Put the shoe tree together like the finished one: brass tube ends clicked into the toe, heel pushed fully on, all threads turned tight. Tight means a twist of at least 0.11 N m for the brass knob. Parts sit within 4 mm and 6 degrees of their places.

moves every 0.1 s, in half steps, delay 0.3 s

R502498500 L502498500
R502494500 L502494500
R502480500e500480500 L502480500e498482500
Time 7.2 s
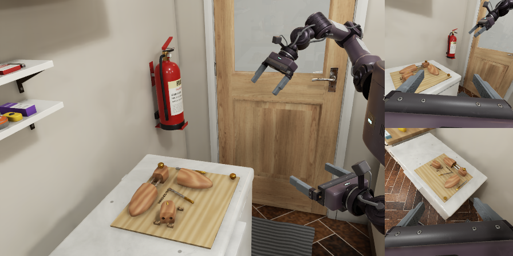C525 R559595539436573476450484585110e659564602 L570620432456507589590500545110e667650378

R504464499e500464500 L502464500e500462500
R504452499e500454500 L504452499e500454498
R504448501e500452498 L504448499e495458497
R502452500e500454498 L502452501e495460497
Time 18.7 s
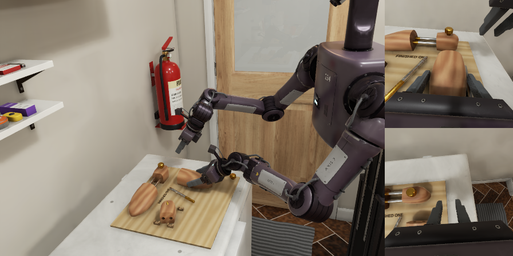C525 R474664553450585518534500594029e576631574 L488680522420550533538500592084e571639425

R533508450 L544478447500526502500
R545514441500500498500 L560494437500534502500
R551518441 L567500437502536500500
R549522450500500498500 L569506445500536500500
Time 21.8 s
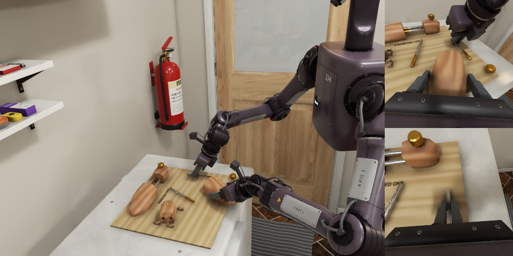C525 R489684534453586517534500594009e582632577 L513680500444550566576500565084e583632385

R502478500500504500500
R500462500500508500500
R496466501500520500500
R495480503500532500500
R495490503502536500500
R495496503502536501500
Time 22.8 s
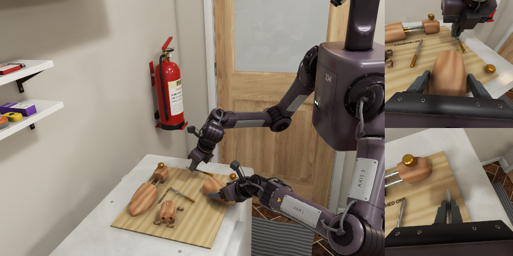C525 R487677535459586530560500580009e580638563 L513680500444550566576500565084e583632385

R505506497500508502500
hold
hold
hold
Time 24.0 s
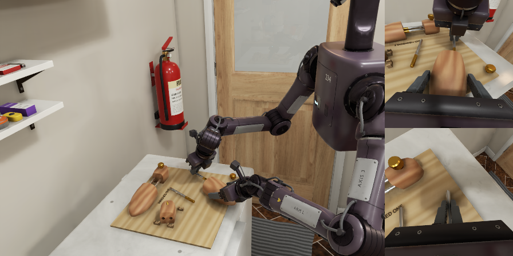C525 R490680532467586538576500565009e579640557 L513680500444550566576500565084e583632385

R503500497
hold
R502498500
hold
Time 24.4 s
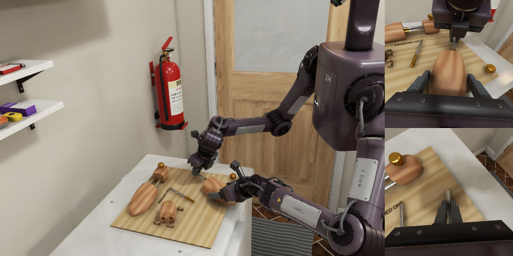C525 R491680531467586538576500565009e579640557 L513680500444550566576500565084e583632385

R504498499
R507498494
R512498489
R516498483
R520500480
R518498481500502500500
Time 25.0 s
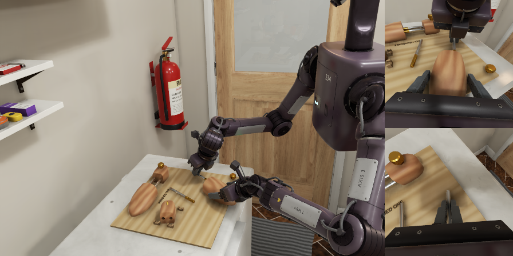C525 R491680530467586538576500565009e580640556 L513680500444550566576500565084e583632385

R516498483
R517500479
R517500479
R514500482
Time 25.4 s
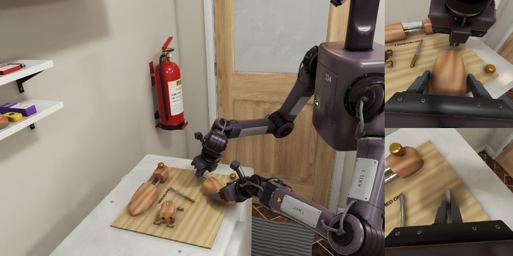C525 R494680526467586539576500565009e581641555 L513680500444550566576500565084e583632385

hold
R499500496
R491500506
R487500514
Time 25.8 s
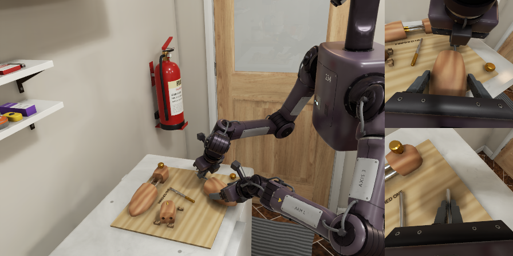C525 R496680525467585540577500564009e581642555 L514680499444551565576500565084e583631384

R486498518
R489498515500500500500
hold
hold
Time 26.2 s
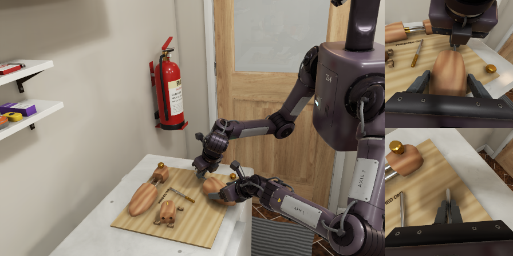C525 R495680526468587538576500565009e581642554 L512680500443550565575500566084e582632385

R497498511503500503520
hold
L511502495498502499500
R498498507
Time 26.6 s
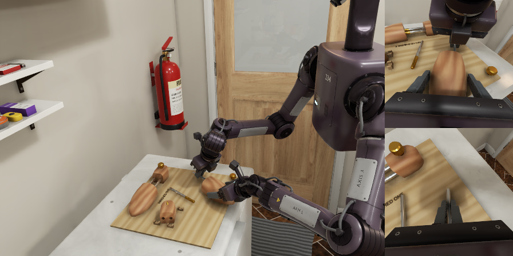C525 R494680526468587537576500565009e581642554 L512680501443549565575500566084e582632385

hold
hold
R501494498
R504476493
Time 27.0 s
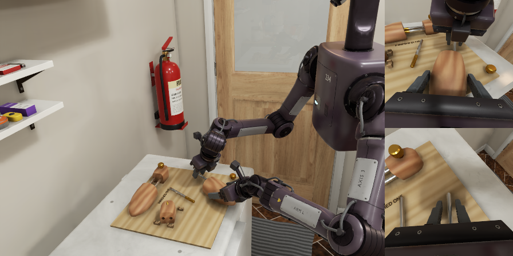C525 R493680528467587538576500565029e581641555 L513680500443550566576500565084e583632385

R500460484
R475468461500498500500
R445484440500494500500
R428494430500492500500
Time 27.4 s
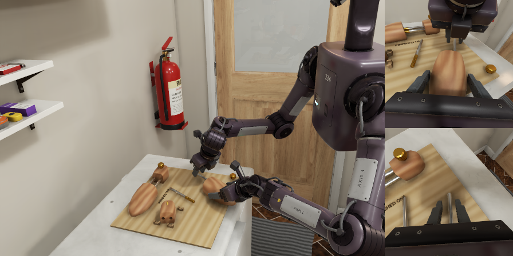C525 R493675526467586538576500565029e580642552 L513680500443550565576500565084e583632385

R428498430500492500500
R443502440500492500500
R459502455498492500500
R479500476
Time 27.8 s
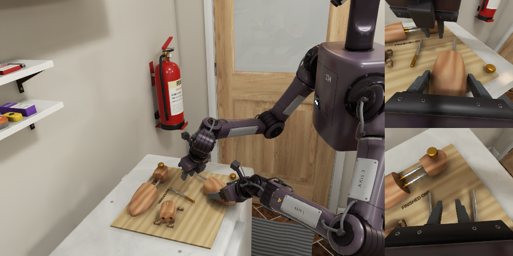C525 R481673513466586537573499569029e569636546 L513680500444550566576500565084e583632385

hold
hold
hold
R502500501
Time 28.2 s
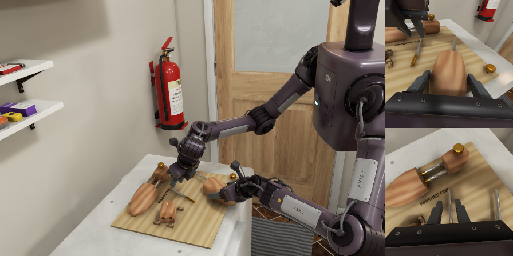C525 R473674505465587535570499571029e559629541 L513680500444550566576500565084e583632385

hold
R501508504
R498524507500498500500
R496534507
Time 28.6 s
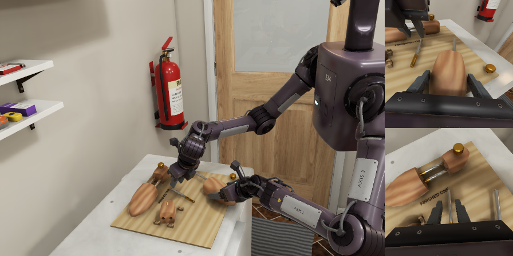C525 R473674505464587535570500572029e559629541 L513680500444550566576500565084e583632385

R496534507500500502500
R498528507
R498520507
R499512504
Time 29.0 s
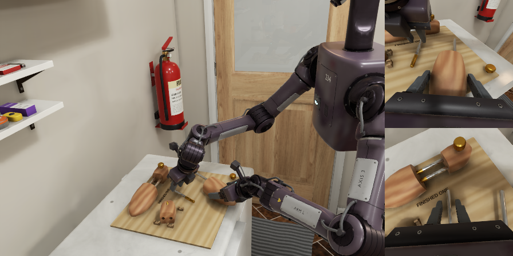C525 R472680506464586535569500572029e558628543 L513680500444550566576500565084e583632385

R500504502
R502500500
hold
hold
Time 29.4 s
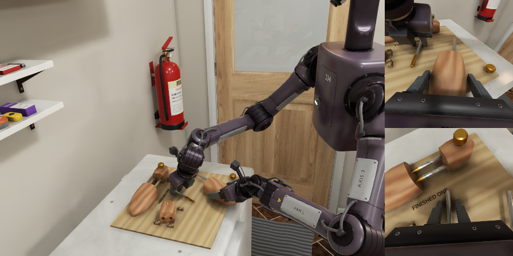C525 R471684507464586535569500572029e557627544 L513680500444550566576500565084e583632385

R502500500500500500471
hold
hold
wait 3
R501488506
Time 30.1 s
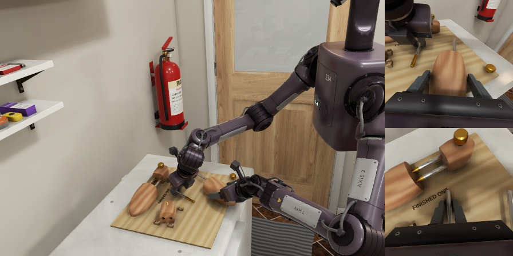C525 R471684507464586535569500572009e557627544 L513680500444550566576500565084e583632385

R498466517
R502458541500504500500
R517472576500510498500
R534490592500512500500
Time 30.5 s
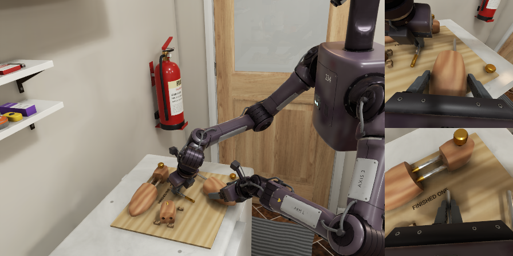C525 R471682508464586535569500572008e557627544 L513680500444550566576500565084e583632385

R549502585500510500500
R553508561500508500500
R541510533
R524508512502502500500
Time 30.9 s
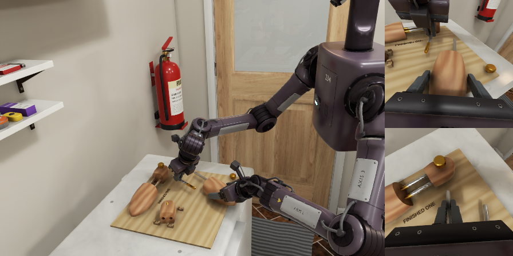C525 R474677521466587537573500568009e563632550 L513680500444550566576500565084e583632385

hold
R504500499
hold
hold
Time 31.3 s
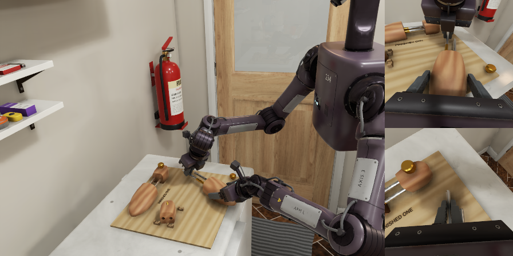C525 R483679530467586538576500565009e572636556 L513680500444550565576500565084e583632385

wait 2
R500498502
hold
R502498501
hold
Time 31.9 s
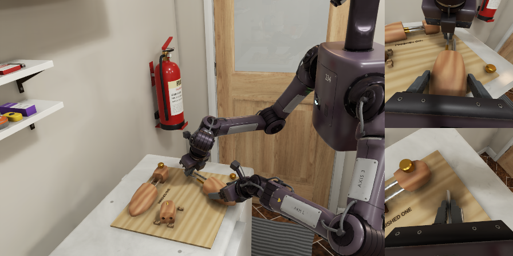C525 R483680530467586538576500565008e572637556 L513680500444550565576500565084e583632385

hold
R505500495
R508500490500502500500
R510498489
R512498489
R512498489
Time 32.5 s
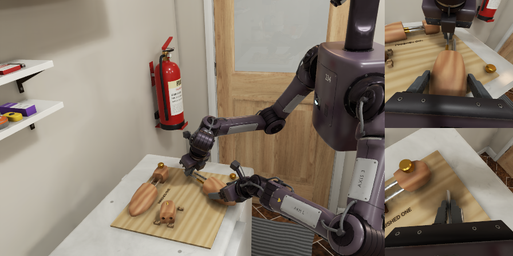C525 R483680530467586538576500565008e572637556 L513680500444550565576500565084e583632385

R510498491
R509500494
R507500494
hold
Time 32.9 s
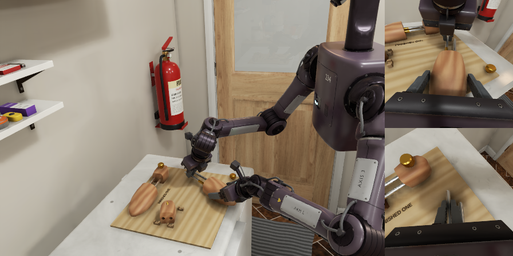C525 R485680527468586539576500564008e573637554 L513680500444550565576500565084e583632385

hold
hold
R507498496
R512498489
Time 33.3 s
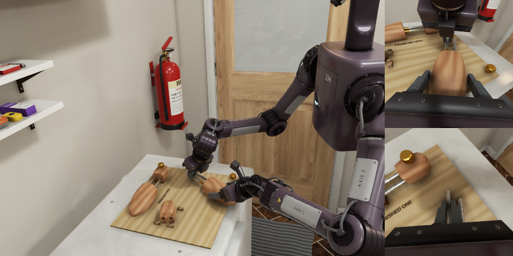C525 R486680526468586539576500564008e573638554 L513680500444550565576500565084e583632385

R516498483
R520498480
R520498480
R518498481
R518500481
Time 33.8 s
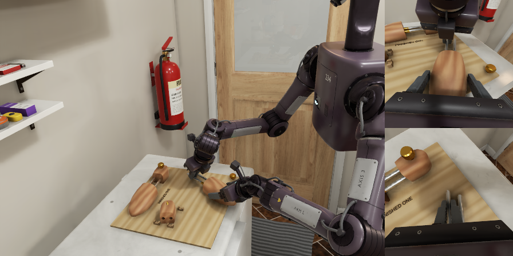C525 R488680524468586539576500564008e574639553 L513680500444550565576500565084e583632385

R517500479
R515500480
R511500485
R501500496
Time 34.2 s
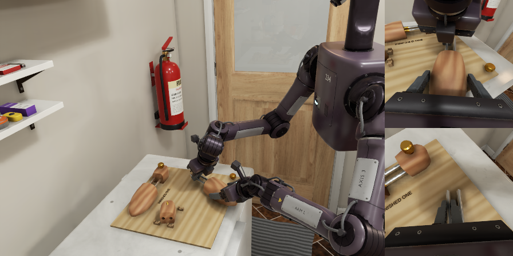C525 R491680521467586540577500564009e576639552 L514680499444551565576500565084e583631384

R493498506
R488498511
R489498513
R495498512
